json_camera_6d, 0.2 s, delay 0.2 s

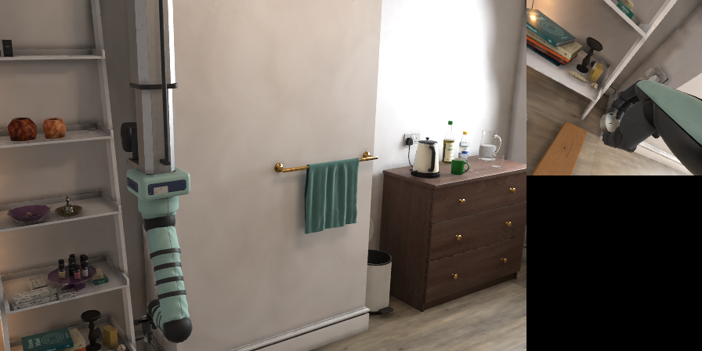R -486 683 2313, -5 94 33, -39 -33 86, 31, tips 14 23 124, 22 69 125, 5 69 125, -12 43 56, -28 40 51. Base. Camera 1703, 1 -97 -25
{"arm": {"position": [-0.486, 0.683, 2.313], "rotation": [-0.918, 0.089, -0.386, -0.393, -0.326, 0.860], "gripper": 0.031, "thumb": [0.014, 0.023, 0.124], "index": [0.022, 0.069, 0.125], "middle": [0.005, 0.069, 0.125], "ring": [-0.012, 0.043, 0.056], "little": [-0.028, 0.040, 0.051]}, "base": [0.000, 0.000, 0.000]}

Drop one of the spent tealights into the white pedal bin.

{"arm": {"position": [-0.485, 0.682, 2.314], "rotation": [-0.918, 0.089, -0.386, -0.393, -0.326, 0.860], "gripper": 0.017, "thumb": [0.016, 0.035, 0.122], "index": [0.021, 0.061, 0.124], "middle": [0.005, 0.064, 0.124], "ring": [-0.012, 0.042, 0.056], "little": [-0.027, 0.040, 0.051]}, "base": [0.001, -0.041, 0.000]}
